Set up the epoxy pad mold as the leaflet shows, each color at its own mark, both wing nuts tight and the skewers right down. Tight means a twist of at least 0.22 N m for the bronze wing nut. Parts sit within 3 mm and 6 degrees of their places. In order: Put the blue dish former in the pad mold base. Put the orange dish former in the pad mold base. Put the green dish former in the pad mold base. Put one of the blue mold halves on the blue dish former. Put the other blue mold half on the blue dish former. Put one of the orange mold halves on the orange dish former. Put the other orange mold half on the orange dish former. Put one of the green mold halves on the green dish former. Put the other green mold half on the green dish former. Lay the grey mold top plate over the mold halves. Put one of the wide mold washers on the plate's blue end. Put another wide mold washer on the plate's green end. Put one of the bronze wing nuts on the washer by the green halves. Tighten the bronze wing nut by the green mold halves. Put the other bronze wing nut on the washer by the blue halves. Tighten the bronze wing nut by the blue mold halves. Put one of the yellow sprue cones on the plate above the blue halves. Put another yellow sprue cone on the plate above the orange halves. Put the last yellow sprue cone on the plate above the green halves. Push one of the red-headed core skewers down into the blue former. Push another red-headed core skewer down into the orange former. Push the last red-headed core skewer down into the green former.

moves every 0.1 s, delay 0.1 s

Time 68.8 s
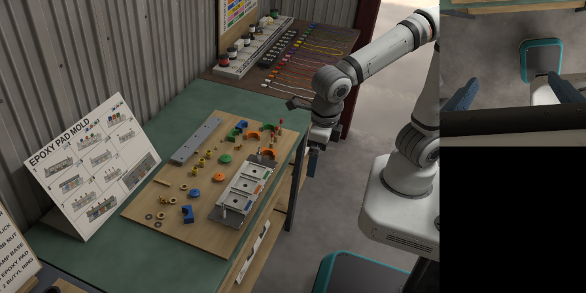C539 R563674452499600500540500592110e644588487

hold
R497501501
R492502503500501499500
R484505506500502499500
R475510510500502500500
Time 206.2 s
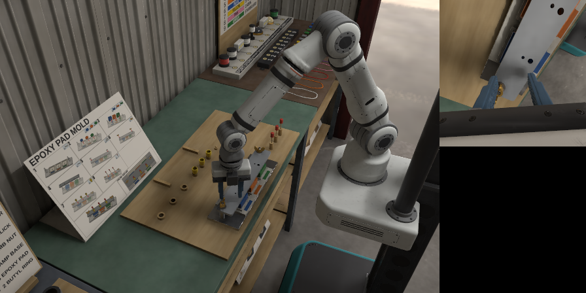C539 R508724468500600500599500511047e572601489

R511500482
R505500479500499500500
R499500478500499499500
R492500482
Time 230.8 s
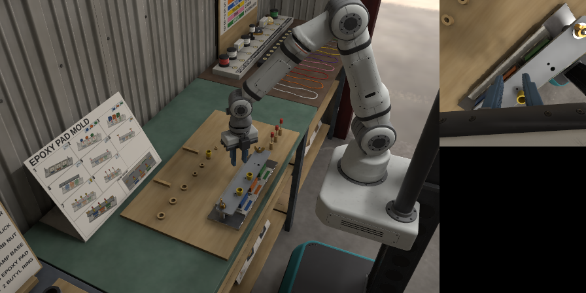C539 R509720510500600500590500543034e576597506

R467500541
R466501541
R467505540500501500500
R469511538
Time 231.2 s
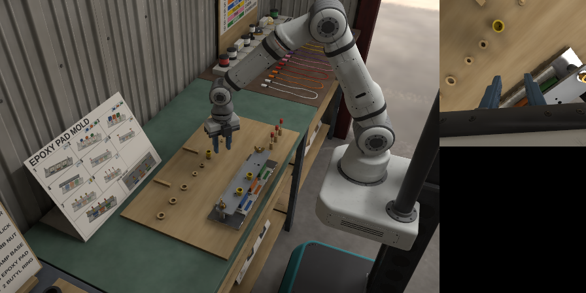C539 R495720526501600500590500543035e566604514

R475520531
R482526522
R491523511
R497516504
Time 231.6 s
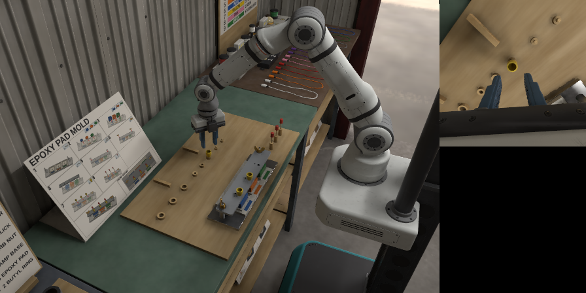C539 R486730536501600500591499542035e556612519

R500507501
hold
R500500500
hold
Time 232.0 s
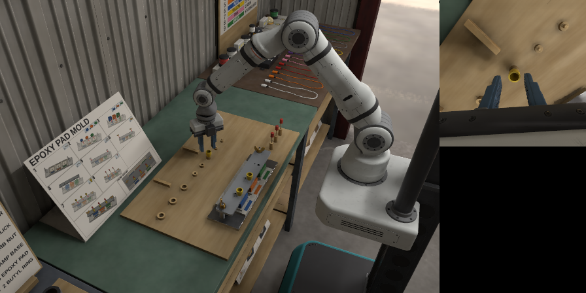C539 R486732536500600500591500542035e555613520

hold
R501504500
R503508500
R503513500
R502514500
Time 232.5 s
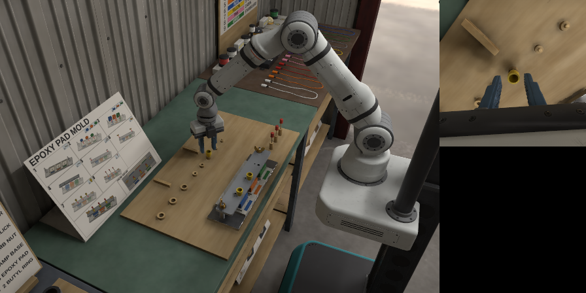C539 R487735536500600500591500542035e554614520

R501512500
R500507500
hold
R500500500
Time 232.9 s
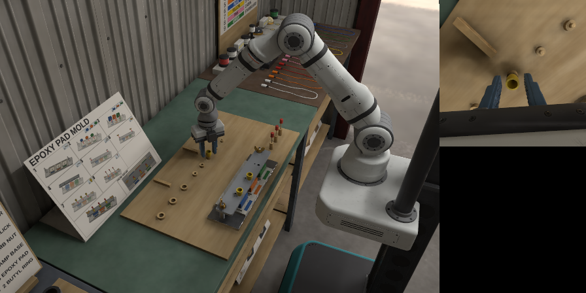C539 R487738536500600500591500542035e552615520

R500500500500500500481
hold
hold
hold
hold
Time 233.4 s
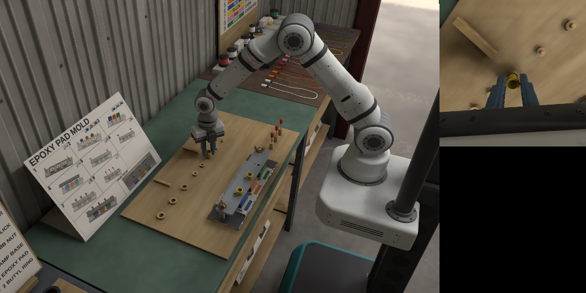C539 R487738536500600500591500542020e552615520

hold
R500500500500500500495
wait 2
R500493500
R502484499
R508471495
R517464489
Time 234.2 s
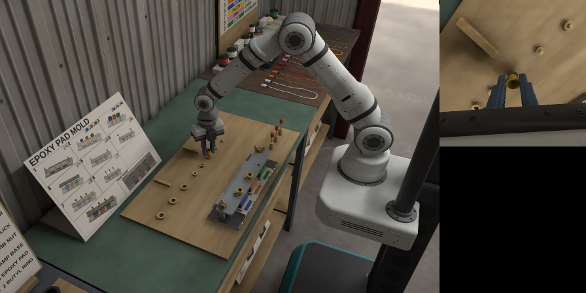C539 R488734536500600500591500542020e556612519

R530468482
R541479476500500500500
R547489472
R549496471
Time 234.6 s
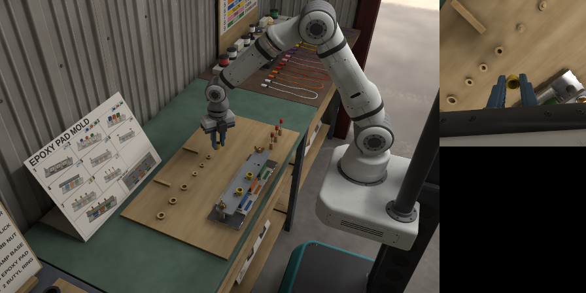C539 R504722527500600500591500542020e571601514

R549499471
R548500472
R544500474
R538501478
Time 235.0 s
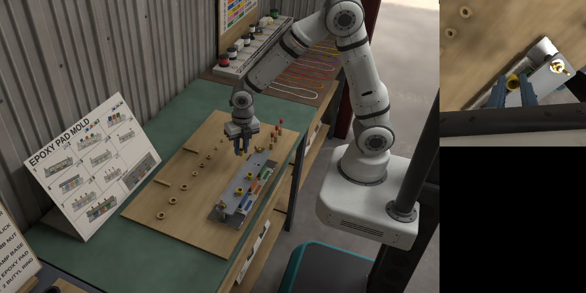C539 R523722516499600500591500542020e585594508

R527502484
R516502490
R507501496
R502500499
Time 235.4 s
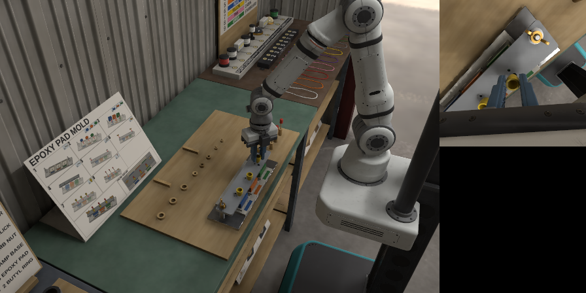C539 R531723511500600500591500542020e590592507

hold
hold
R500501500
R500503500
R500505501
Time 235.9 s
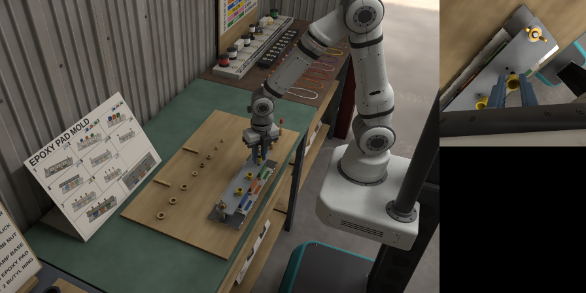C539 R531724511500600500591500542020e589592507

R500505501
R500505500
R501504500
R500504500
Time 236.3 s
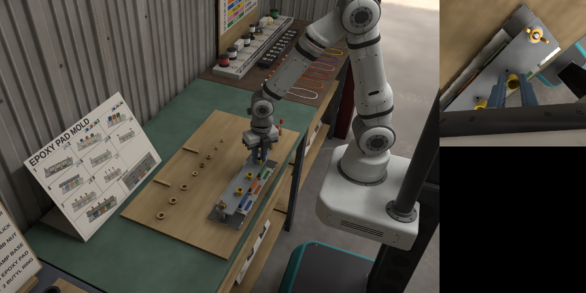C539 R531726511500600500591500542020e587593507

R500503500
R500503500
R500502500
R500501500
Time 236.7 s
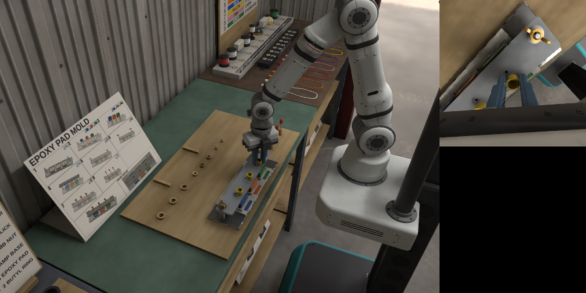C539 R531727511500600500591500542020e586593507

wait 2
R500501500500500500514
R500501500500500500509
hold
R500500500
hold
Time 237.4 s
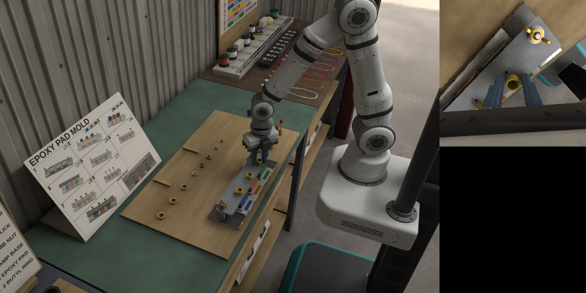C539 R531727511500600500591500542029e586593507

hold
hold
R500493500
R501486502500501500500
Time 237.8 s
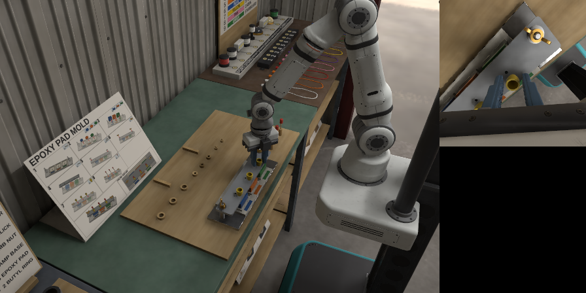C539 R531726511500600500591500542029e587593507

R506481514500508500500
R511481529500515500500
R516486542500521500500
R518493549500524500497
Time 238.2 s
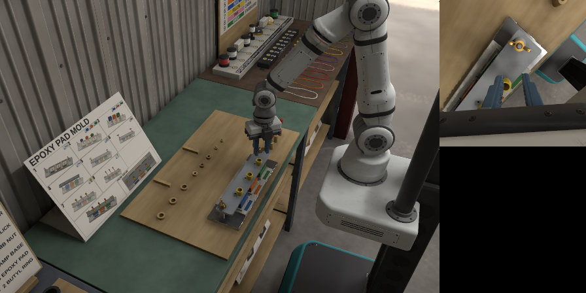C539 R535719521500600500597500525029e596591509

R519498551501526500500
R519501551501526499500
R518502547501524499500
R516503541501521499500
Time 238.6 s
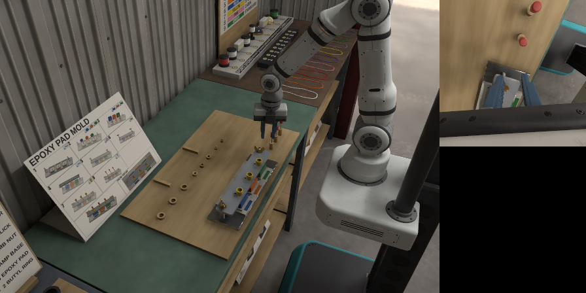C539 R544719544500600499599500485026e598591515

R511504529501515500500
R506504517501509500500
R503503507
R501501503
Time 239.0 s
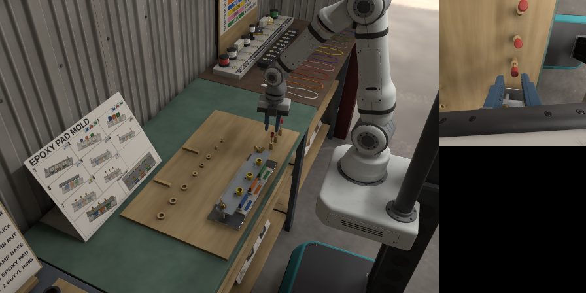C539 R546720550500600500597500474026e597591518

hold
hold
R501505499
R503509499
R503514499
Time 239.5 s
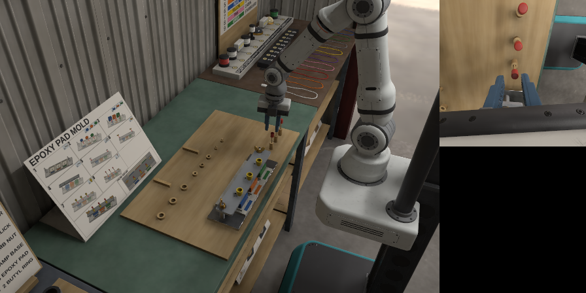C539 R546721550500600500597500474026e596591519

R502515500
R501513500
R500508500
R500503500
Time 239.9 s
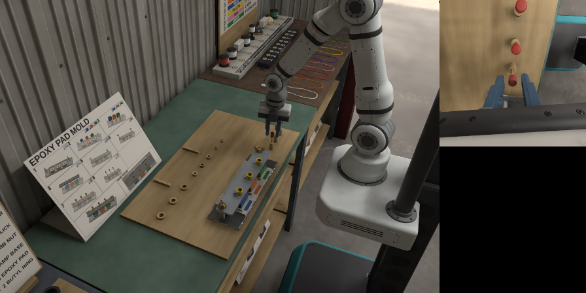C539 R547727550500600500597500474026e592593521

R500501500
hold
R500500500500500500482
hold
hold
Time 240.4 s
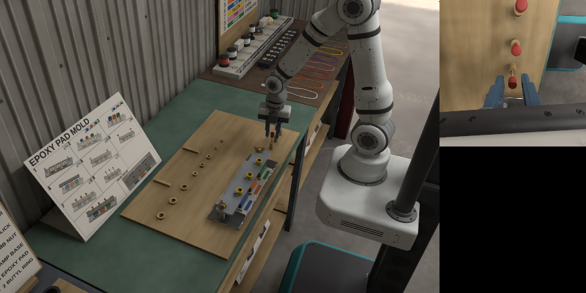C539 R547727550500600500597500474026e592593522

hold
hold
hold
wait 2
R500493500
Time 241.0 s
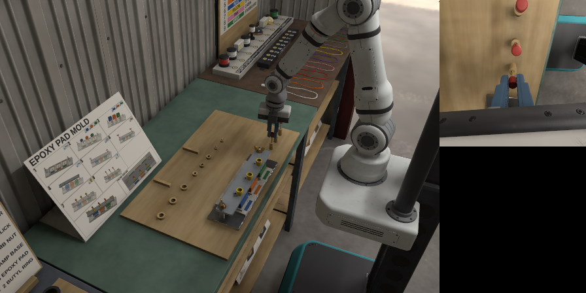C539 R547727550500600500597500474012e592593522

R500484500
R500470498
R498460495
R492458484
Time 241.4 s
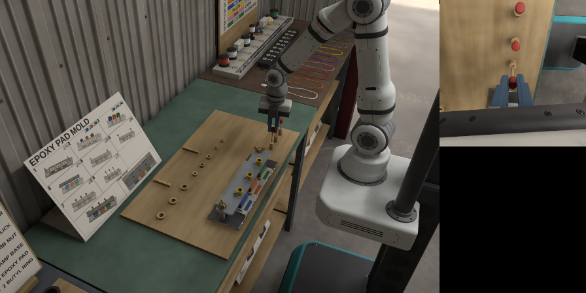C539 R546714549500600501597500474012e601590516

R486463473
R480476462
R477487455
R476496452499501500500
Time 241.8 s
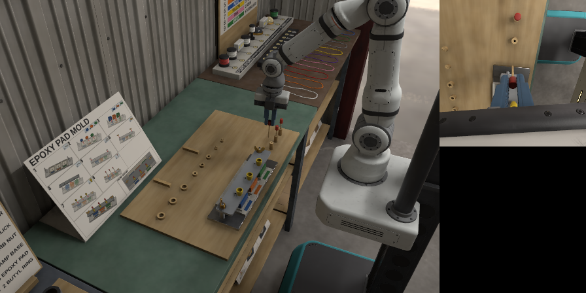C539 R538705533500600501597500474012e607589509

R475499451
R475500451
R475501451
R475501451
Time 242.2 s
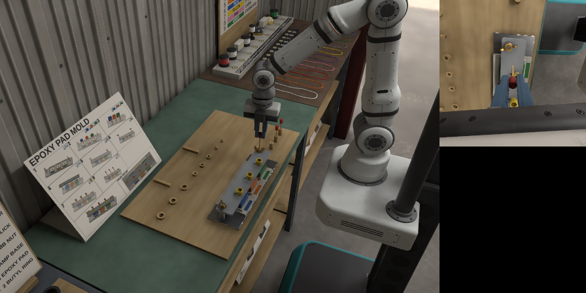C539 R530705515500600501596500473012e602589506

R476501451
R475501451
R475501451
R475502451
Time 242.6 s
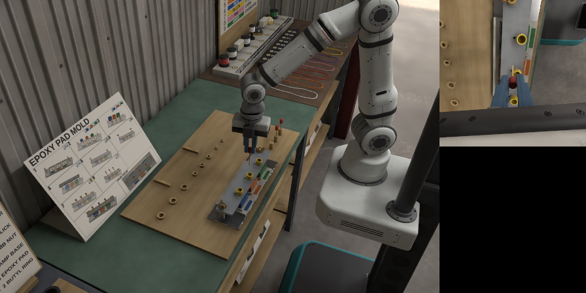C539 R520705495500600501596500473012e594591502

R476503452500501500500
R479507458
R482511467
R490514481
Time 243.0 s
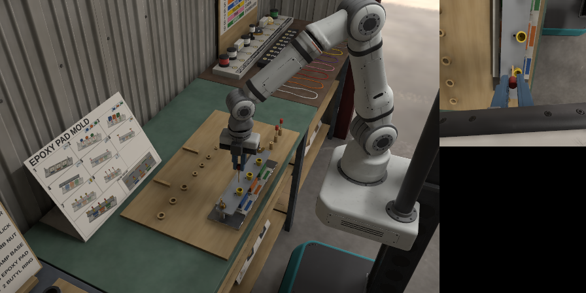C539 R511708476500600501596500472012e584594496

R496513493
R500508499499500500500
R500503501
hold
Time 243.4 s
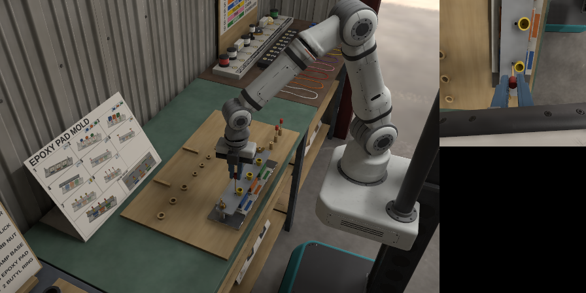C539 R510711476500600500596500472012e581596494

hold
hold
R501502500
R501505501
R501506501
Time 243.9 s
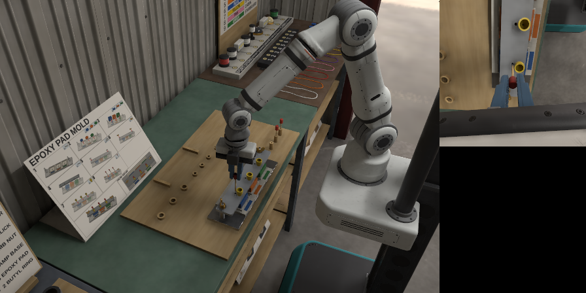C539 R511712476500600500596500472012e581596494

R500506501
R500506500
R500506500
R500505500
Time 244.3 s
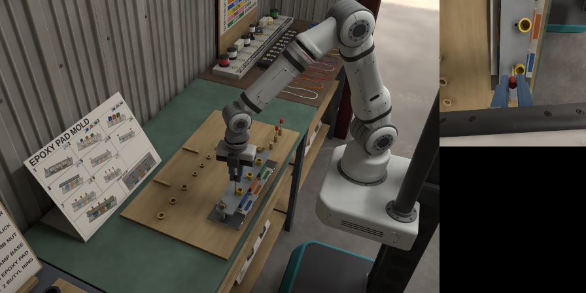C539 R511715476500600500596500472012e580596494

R500505500
R500506500
R500506500
R500506500
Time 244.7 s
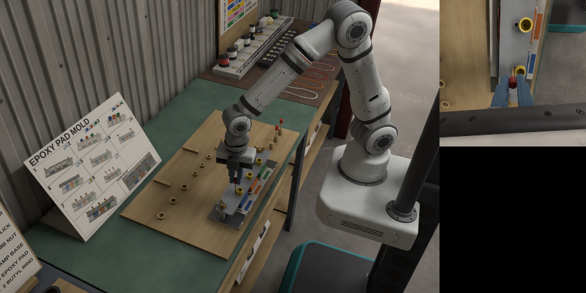C539 R510717476500600500596500472012e578597494

R501505500
R501505500
R500505500
R500506500
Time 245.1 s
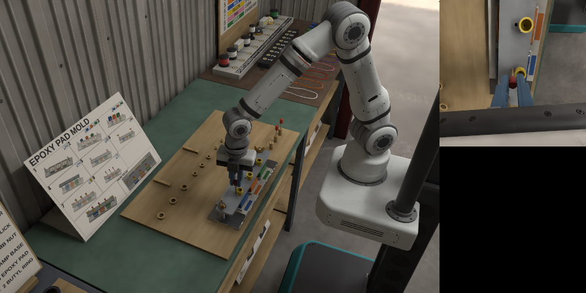C539 R511719476500600500596500472012e577598493

R500506500
R500505501
R500503501
hold
